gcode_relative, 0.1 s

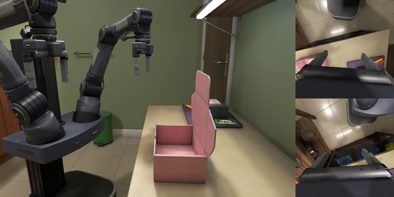R 319 -310 252, 0 0 -100, 0 100 0, 110. L 473 53 253, 0 0 -100, 0 100 0, 110. Base. Camera 827 -750 341, -37 90 -24, 93 38 -1

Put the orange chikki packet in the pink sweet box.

T1 G91 G1 X1.3 Y-1.1 Z-0.7
T2 G91 G1 X1.3 Y-1.1 Z-0.6
M100 (base) 17.5 -18.2 0.5
